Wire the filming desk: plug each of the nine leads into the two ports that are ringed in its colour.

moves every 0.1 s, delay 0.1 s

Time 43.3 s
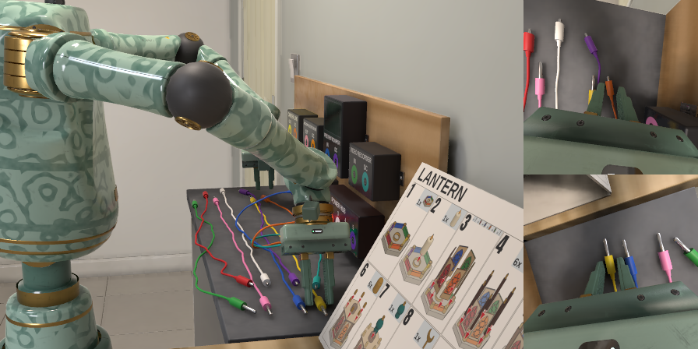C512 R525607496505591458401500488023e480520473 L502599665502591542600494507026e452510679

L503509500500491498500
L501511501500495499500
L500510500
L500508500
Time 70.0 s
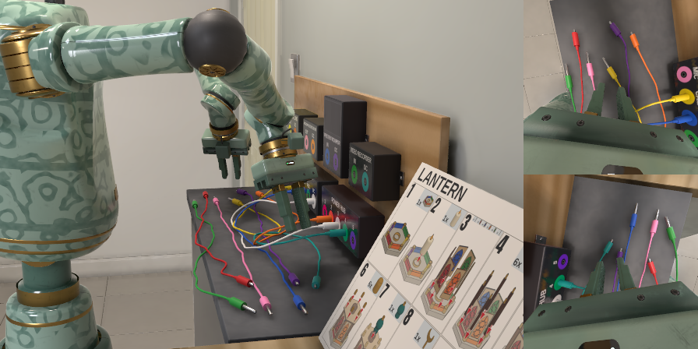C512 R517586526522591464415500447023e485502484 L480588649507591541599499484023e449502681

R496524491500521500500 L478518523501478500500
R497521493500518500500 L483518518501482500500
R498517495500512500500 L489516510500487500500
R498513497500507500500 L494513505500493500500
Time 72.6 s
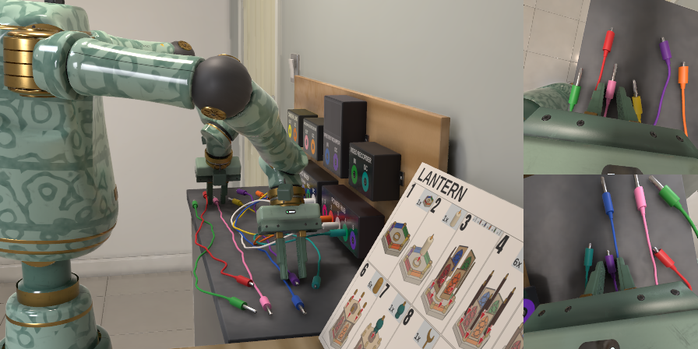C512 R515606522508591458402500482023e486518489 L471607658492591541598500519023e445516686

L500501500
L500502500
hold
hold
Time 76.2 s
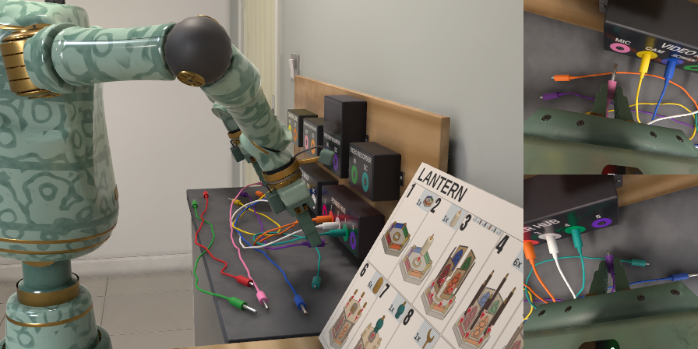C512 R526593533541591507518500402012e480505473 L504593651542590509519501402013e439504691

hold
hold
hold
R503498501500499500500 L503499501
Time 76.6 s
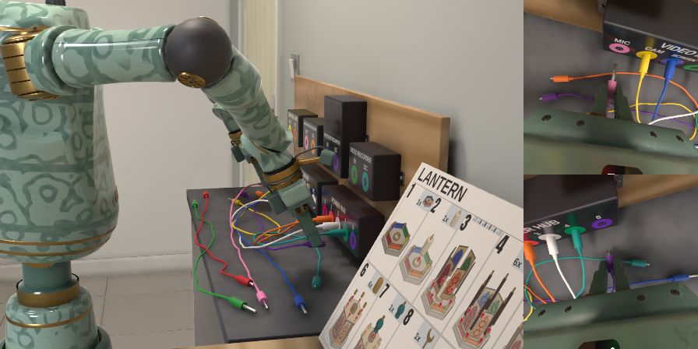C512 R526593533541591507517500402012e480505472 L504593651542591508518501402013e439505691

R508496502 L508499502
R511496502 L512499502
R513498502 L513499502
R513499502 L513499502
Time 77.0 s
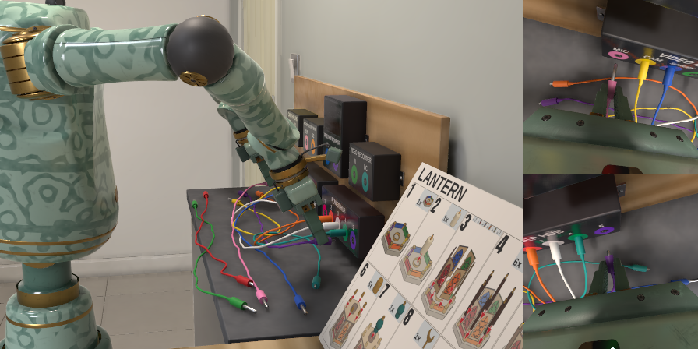C512 R529592534541591507518500402012e480505474 L508593652541591508518501402013e440505690

R512500502 L511499502
R511500502 L511499502
R510499503 L511499502
R511499502500500499500 L512499503
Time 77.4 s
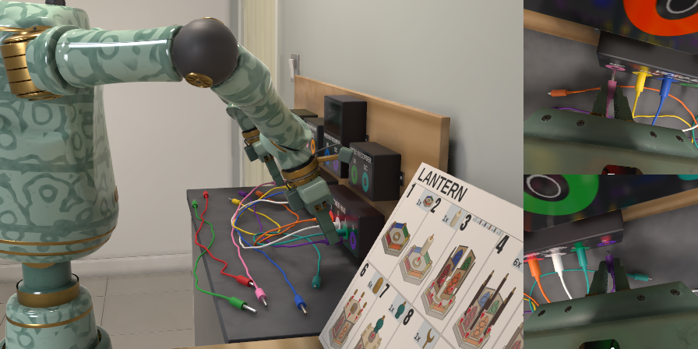C512 R535593535541591507518500402012e482505476 L513593653541591508518501402013e443505688

R511499501 L512499503
R511500502500500499500 L513499503500500498500
R512499502500500498500 L514499503
R515499503501500497500 L517499504
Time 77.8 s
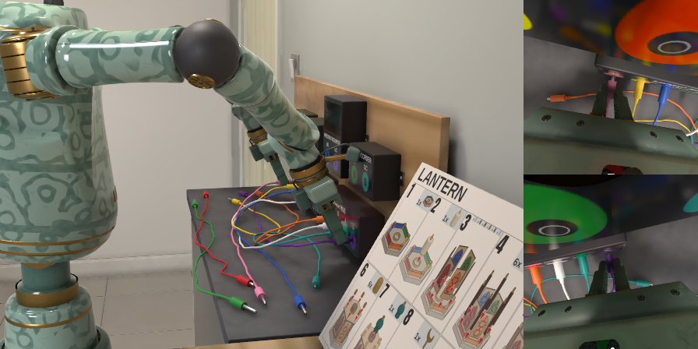C512 R538593536541591507518500402012e483506478 L516593653541591508518500402013e444506687

R515498503501499497500 L518499504501500497500
R513498502 L516499504
hold
hold
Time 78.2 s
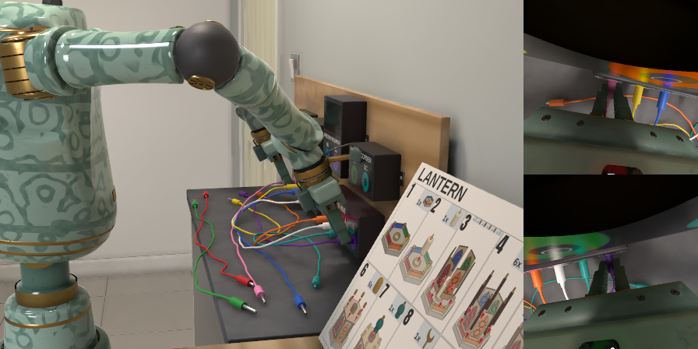C512 R539593536541591508518500402012e483507479 L518593654541591508518500402013e445507686

R505498501500500498500 L505499501500500498500
R500499500500500500500 L500499500500500499500
R499499500 L498499500500500500500
R499499500
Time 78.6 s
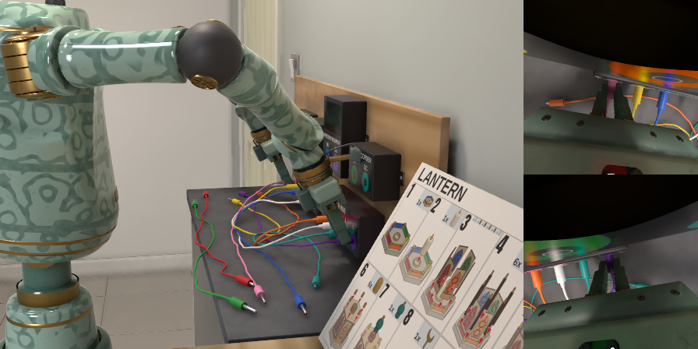C512 R539593536541591507518500402012e483506479 L518593654541591508518500402013e445506686

hold
hold
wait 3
L498499500
hold
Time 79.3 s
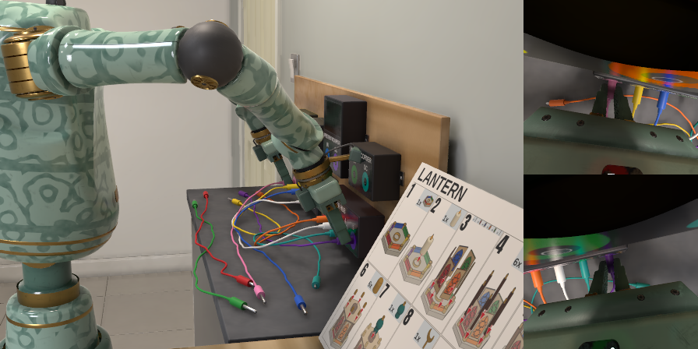C512 R539593536541591508518500402012e483506479 L518593654541591508518500402013e445506686

hold
R499499500500500500511 L498499500500500500510
hold
hold
hold
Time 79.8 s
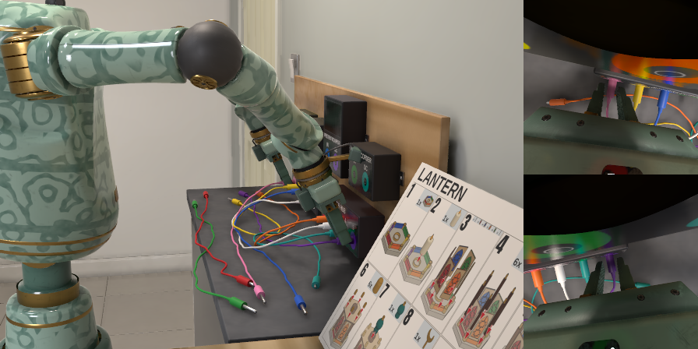C512 R539593536541591508518500402023e483506479 L517593654541591508518500402023e445506686

R498498500 L498496499
R496494499 L495490499
R493487498 L488483500500498500500
R490482498 L479479501500493500500
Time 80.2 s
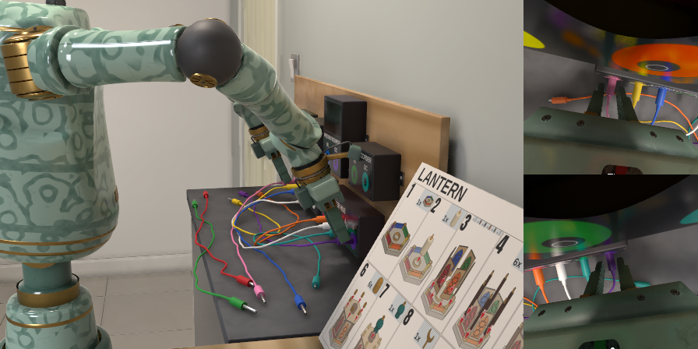C512 R538591536541591508518500402023e483505478 L516590654541591508518500402023e444505687

R483482496500503500500 L473482505500487500500
R474486493500508500500 L470490509500480500500
R469493490500513500500 L469498513500476500500
R468500489500515500500 L469503514500475500500
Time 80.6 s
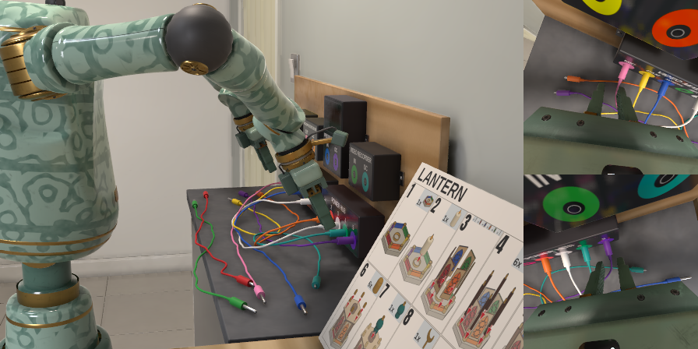C512 R530585533542591505511500401023e480501474 L505584656539591517539500408023e438500691

R469503489500515500500 L470505514500475500500
R469503489500515501500e497496496 L470506514500475501500
R469502489500516501500 L470506513501475501500
R469501489500516500500 L470507514501475500500
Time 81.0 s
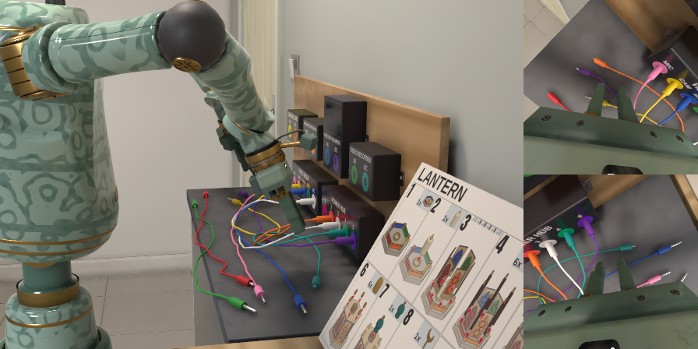C512 R517585529542591495488500401023e478500470 L492587662530591529570500428023e435501694

R469501489500515500500 L470508514500475500500
R469501489500515500500 L471507513500475500500
R470502490499516500500 L470507513501475500500
R472504490499516501500 L470508513501475500500
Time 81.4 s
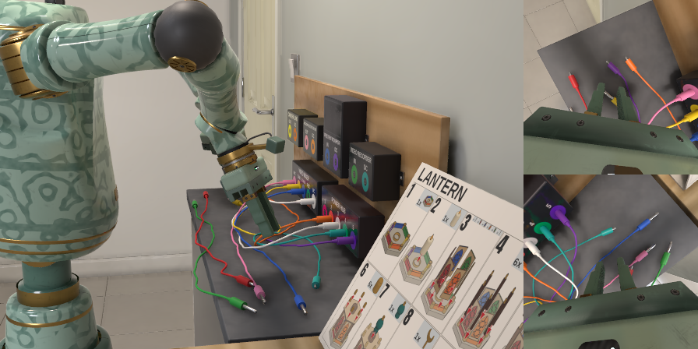C512 R504586524540590486466501406023e477500469 L480590668518591538591500458023e432503696

R475508492500515501500 L471508514500475500500
R480515493500515500500 L471508514500475500500
R486520495500514500500 L473508512500477501500
R492522497500512500500 L478508510500481501500
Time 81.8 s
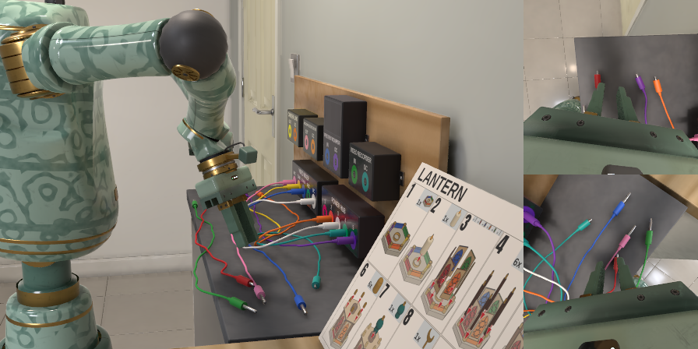C512 R494591521536590477446500416023e478503471 L468594674503591542600499494023e427506699

R497519498500509500500 L484509507500485500500
R498514500500505500500 L491510504500490500500
R499508500 L496508502500495500500
R500504500500501500500 L499505500500498500500
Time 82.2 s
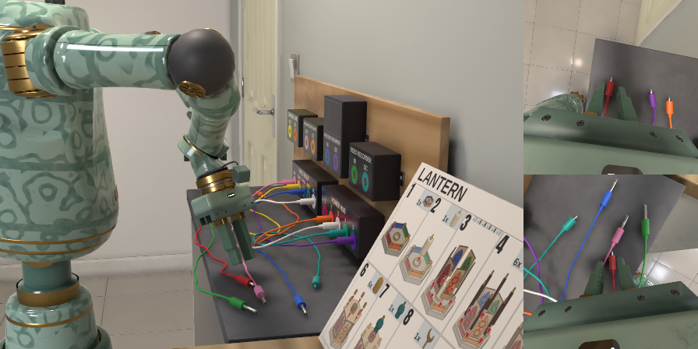C512 R493598520533590473437500422023e481509474 L462598677495591542599500513023e425509700

hold
hold
L499500500
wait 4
L501500499
hold
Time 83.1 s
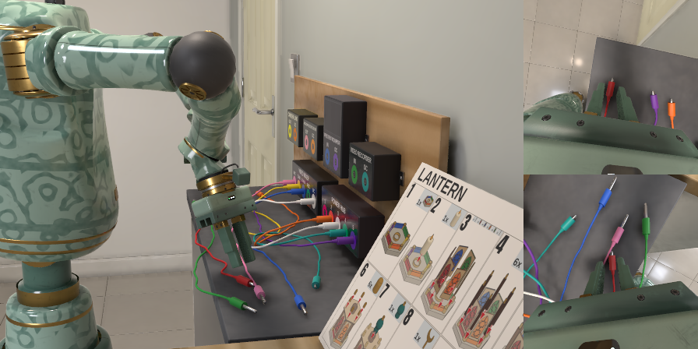C512 R493599520533590473437500423023e481510474 L462599677494591542599500514023e425510700

hold
hold
R499503499500505500496 L500503500
R499506499500510501500 L501507499
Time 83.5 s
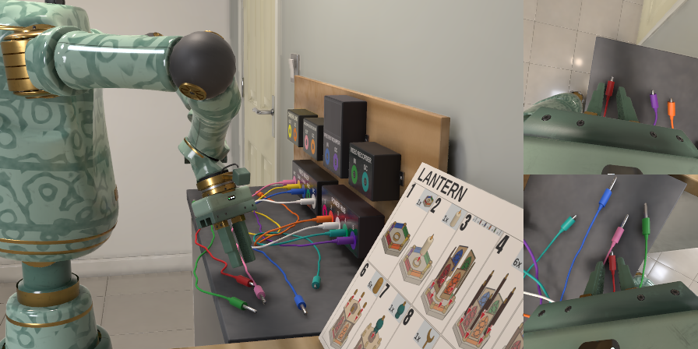C512 R493599520533590473436500423023e481510474 L462599676494591542599500514023e425510700

R499509499500511501500 L502510499
R499510499500509500500 L502511499
R499510499500505500500 L500511499
R499509499500502500500 L500510500
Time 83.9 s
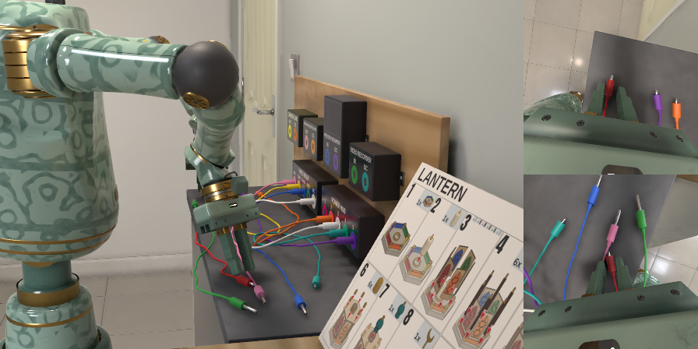C512 R493603520528591469426500433019e482513476 L463603676494591542599500514023e427512699

R500508500 L500508500
R500507500 L500506500501500500500
R500505500 L500505500
R500504500 L499504500
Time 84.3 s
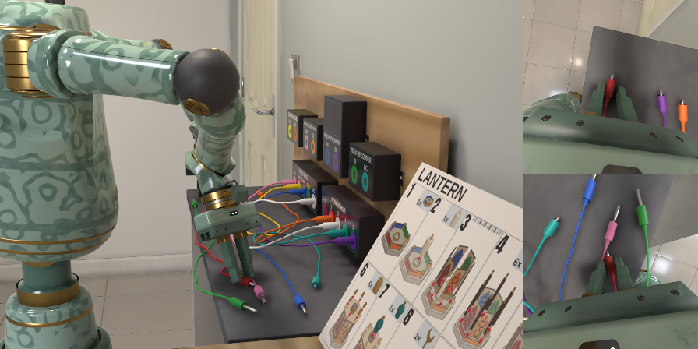C512 R493606520528591468425500434019e482515477 L463607676494590542599500514023e429514698

hold
hold
hold
R499501500
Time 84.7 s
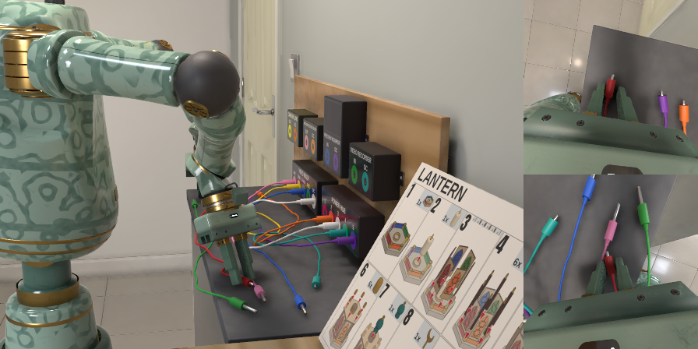C512 R493607520528591468425500434019e482516477 L463607676494590543599500514023e429515698

R499502500
hold
hold
R499501500500500500481 L499501500499500501477
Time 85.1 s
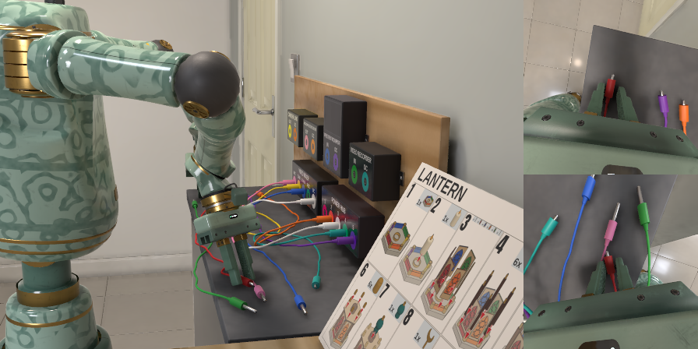C512 R493607520528591468425500434019e482516477 L463607676494590543599499514023e429515698

hold
hold
L499501500500500500500
R500498500 L499497500
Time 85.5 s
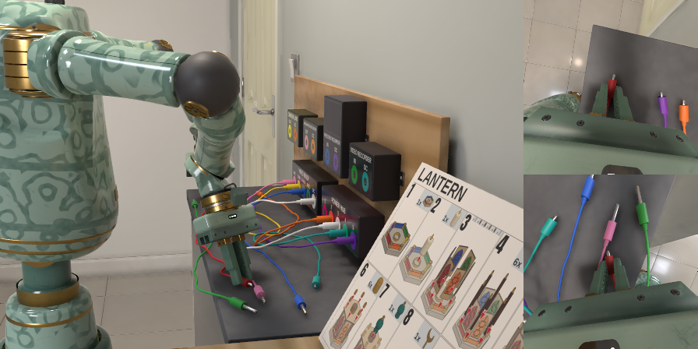C512 R493607519528591468425500434012e482516477 L463607676494591542599500514012e429515698

R500492500 L499490499
R500482501500498500500 L502481498500504500500
R501473502500495500500 L505474496500511500500
R501464503500491500500 L509470493500517500500
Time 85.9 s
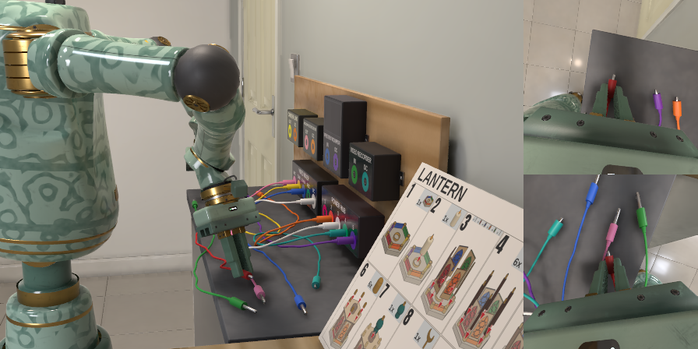C512 R493602520529591469427500432012e482514477 L464602675496591542599500510012e428513699

R502457505500488500500 L512469491500521500500
R505457513500485500500 L516469490500523500500
R508463524500482500500 L518471488500524501500
R512472535499481500500 L520474487500524501500
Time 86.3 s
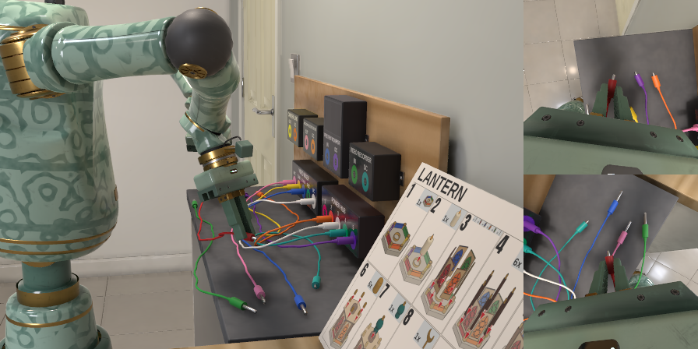C512 R494585524534591476441500419012e480502473 L469589672509591541598500479012e426505699

R515482542499481500500 L521476486500524500500
R516490546500482500500 L523477485500525500500
R516495547501483500500 L524477484500525500500
R517499547501484500500 L524478483499524500500
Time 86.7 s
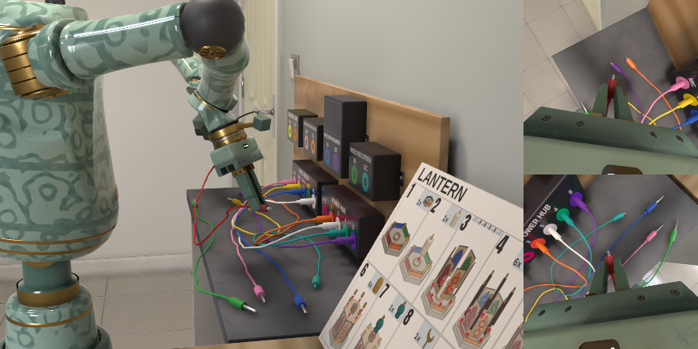C512 R500579542539591484465499406012e484496484 L479579666523590536584501445012e427498698

R517501547501484500500 L524478483499524500500
R517503547501484500500 L525479484499524500500e502485495
R516506547501483500500 L525479483500524499500e503487495
R516513545501483499500 L525479483500524499500
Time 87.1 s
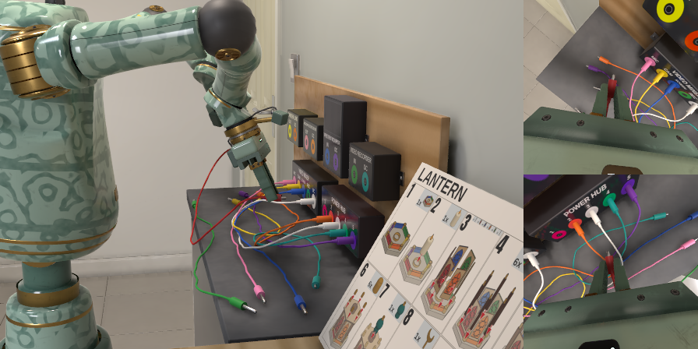C512 R508579562541591494487499401012e488497498 L489570658533591525560500420012e428493696

R514521541501483499500 L525478483500524500500
R513525534501485499500 L523481485499522500500
R512525525500488500500 L521486487499519500500
R511521515500491500500 L517493492500514500500
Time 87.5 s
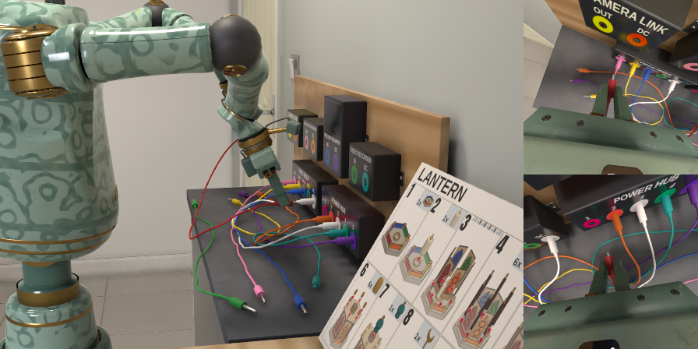C512 R513588578542591504510500401012e490504510 L499562652540591513530500405012e429489694

R509515507501494500500 L513500497500509500500
R507509502501497499500 L509504500500505499500
R504504500 L505503500
L501501500
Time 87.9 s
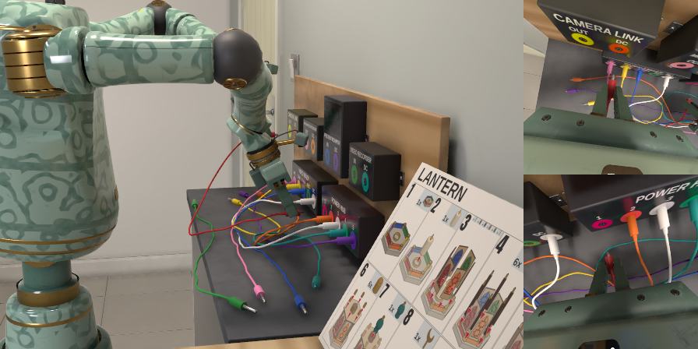C512 R517593581542591508518500402012e490509513 L505562650542591508518500402012e431489693

R500500499500500500500 L499500500500500500500
hold
hold
hold
R503499501500500501500 L502499501
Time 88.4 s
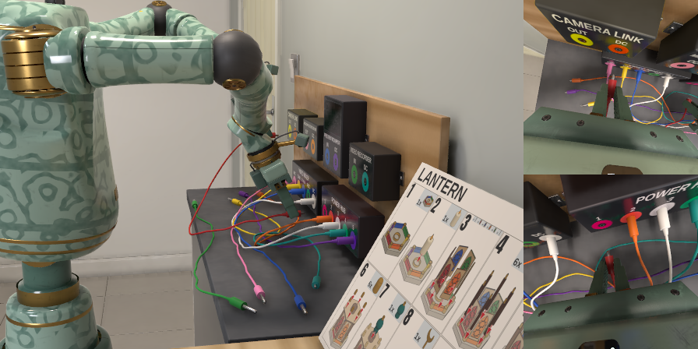C512 R517594581542591508518500402012e490509513 L505562650542591508518500402012e432490693

R507499501500499501500 L505499502
R510499502 L509500502500501501500
R512500502 L512500502
R512500502 L513499502500500500500
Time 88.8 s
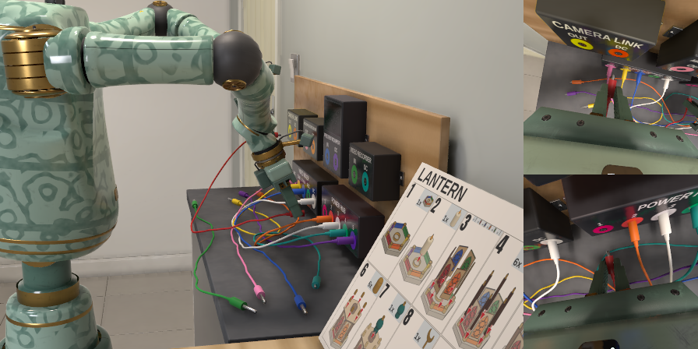C512 R520593581541591508519500402012e490510513 L507562651541591508518500402012e433490693

R512499502 L512499502
R512499502 L511499502
R511499502 L511499502
R511500502 L511499502500500499500
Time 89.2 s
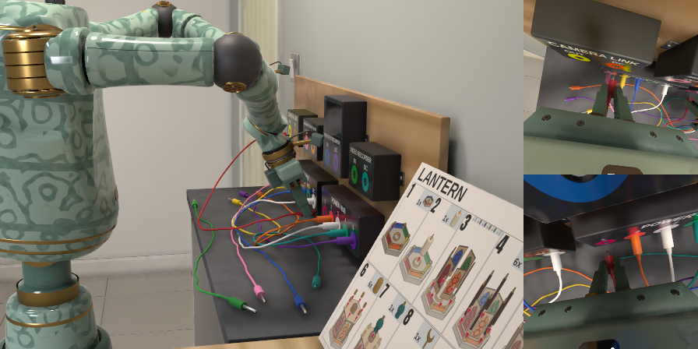C512 R525594582541591508519500402012e490511515 L512562652541591508518500402012e435490691

R511499501500500499500 L511500502
R511499501 L511499502500500499500
R512499501500500498500 L512499503501500498500
R514499501 L514499503
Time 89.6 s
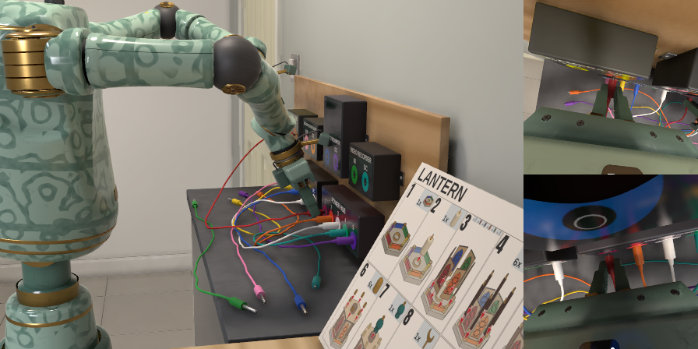C512 R529594583541591508519500402012e490512516 L516562653541591507518500402012e438491689

R515499501 L516499503501500497500
R513499500
R512499500501500497500 L512499503
hold
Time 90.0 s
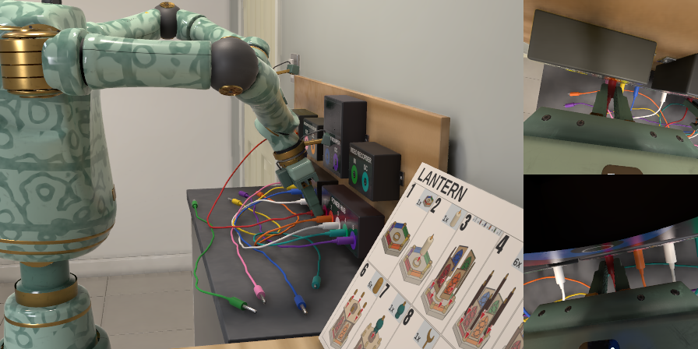C512 R530594584540591508519500402012e490512517 L517562653541591508518500402012e439491688

hold
R505499500500500499500 L505499501500500498500
R500500500500500500500 L500500500500500499500
R499500500 L499500500
